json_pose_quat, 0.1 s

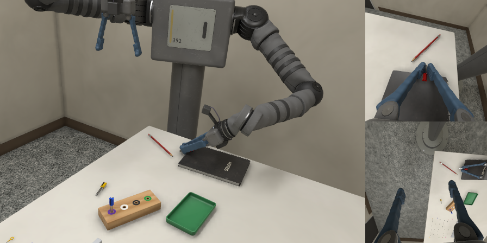R 354 -217 324, 0 0 -100, 13 99 0, 124. L 426 44 22, -23 -73 -65, -95 31 -1, 4. Camera 1349 80 574, -90 -5 -44, -10 99 9
{"right": {"position": [0.354, -0.217, 0.324], "rotation": [0.000, -0.066, -0.998, 0.000], "gripper": 0.124}, "left": {"position": [0.426, 0.044, 0.022], "rotation": [0.338, 0.533, -0.735, 0.249], "gripper": 0.004}}

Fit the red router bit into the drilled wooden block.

{"left": {"position": [0.426, 0.044, 0.024], "gripper": 0.000}}
